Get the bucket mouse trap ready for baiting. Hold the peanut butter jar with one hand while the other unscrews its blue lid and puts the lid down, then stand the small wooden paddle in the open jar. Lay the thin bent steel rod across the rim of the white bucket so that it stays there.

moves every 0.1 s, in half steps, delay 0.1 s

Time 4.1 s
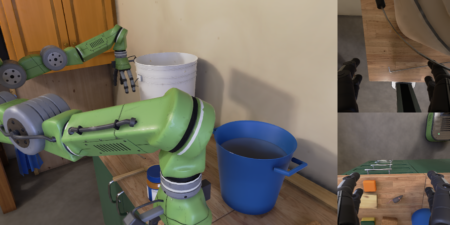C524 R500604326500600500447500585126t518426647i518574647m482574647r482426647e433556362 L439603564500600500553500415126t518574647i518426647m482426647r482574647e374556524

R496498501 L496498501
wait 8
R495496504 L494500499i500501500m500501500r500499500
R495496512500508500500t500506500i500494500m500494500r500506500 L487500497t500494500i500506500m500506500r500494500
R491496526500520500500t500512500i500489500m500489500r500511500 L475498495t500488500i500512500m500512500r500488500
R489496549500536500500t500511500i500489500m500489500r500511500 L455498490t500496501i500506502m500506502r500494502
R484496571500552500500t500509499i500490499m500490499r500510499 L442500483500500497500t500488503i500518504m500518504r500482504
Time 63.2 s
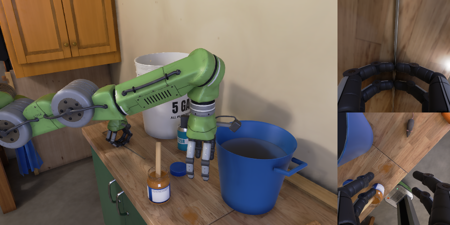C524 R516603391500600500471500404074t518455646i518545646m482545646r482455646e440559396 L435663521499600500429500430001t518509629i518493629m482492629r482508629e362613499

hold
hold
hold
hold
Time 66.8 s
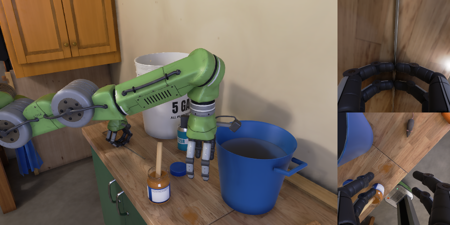C524 R516603391500600500471500404074t518455646i518545646m482545646r482455646e440559396 L435663521499600500429500430001t518509629i518493629m482492629r482508629e362613499

hold
hold
hold
hold
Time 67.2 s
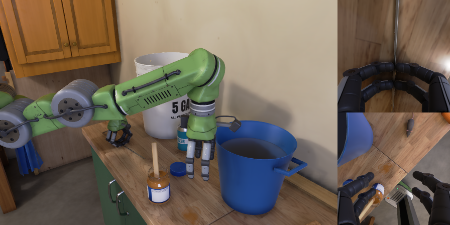C524 R516603391500600500471500404074t518455646i518545646m482545646r482455646e440559396 L435663521499600500429500430001t518509629i518493629m482492629r482508629e362613499

hold
Li500502499
Lt500501501i500499500m500500499r500499500
Lt500504502i500495501m500496501r500504501
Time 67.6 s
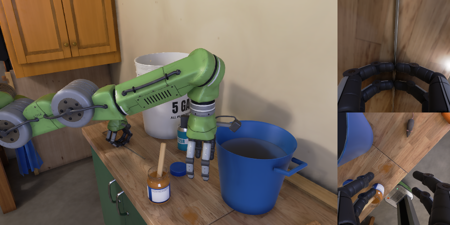C524 R516603391500600500471500404074t518455646i518545646m482545646r482455646e440559396 L435663521499600500429500430001t518509629i518493629m482492629r482508629e362613499

Lt500506502i500492502m500493502r500507502
Lm500493502
Lt500505501i500495501r500506501
Li500496501m500497501r500505501
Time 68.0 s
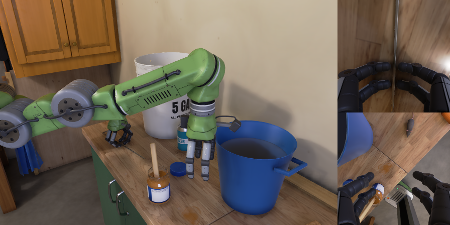C524 R516603391500600500471500404074t518455646i518545646m482545646r482455646e440559396 L435662521500600500429500430012t518514630i518486630m482486630r482514630e362613499

Lm500497501
hold
Lt500501501
Lt500500501
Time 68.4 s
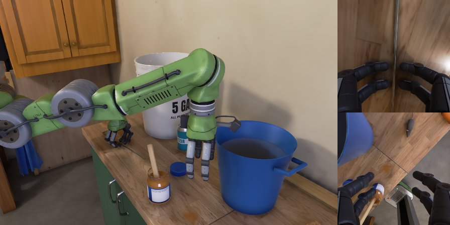C524 R516603391500600500471500404074t518455646i518545646m482545646r482455646e440559396 L435662521500600500429500430017t518517630i518484630m482484631r482517631e362613499

hold
Lr500500501
hold
hold
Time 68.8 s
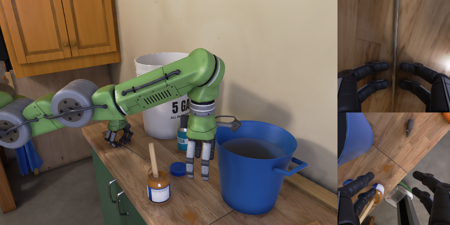C524 R516603391500600500471500404074t518455646i518545646m482545646r482455646e440559396 L435662520500600500429500430017t518517631i518484631m482484631r482517631e362613499

Lt500497500i500503500m500503500r500497500
Lt500495500i500505500m500505500r500495500
Li500505500m500505500r500495500
Lt500496500i500505500m500505500r500495500
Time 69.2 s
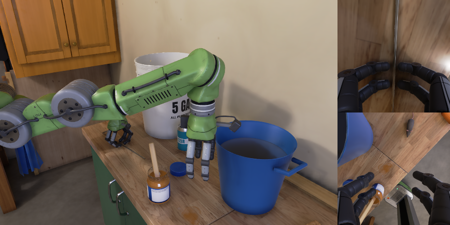C524 R516603391500600500471500404074t518455646i518545646m482545646r482455646e440559396 L435662521500600500429500430010t518513631i518487631m482487631r482514631e362613499

Lt500497500i500505500m500505500r500495500
L496500501t500497500i500505500m500505500r500495500
Lt500497500i500505500m500505500r500495500
Lt500496500i500504500m500500501r500498500
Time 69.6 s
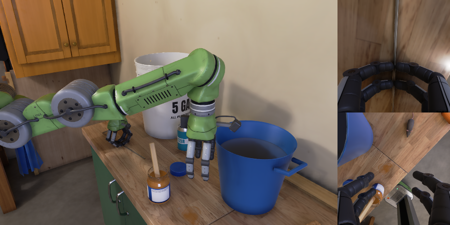C524 R516603391500600500471500404074t518455646i518545646m482545646r482455646e440559396 L435662521500600500429500430001t518509631i518492631m482492631r482508631e362613499

L497502500t500500499i500502498m500503498r500497498
Lt500498497i500505496m500505496r500494496
hold
Lr500495497
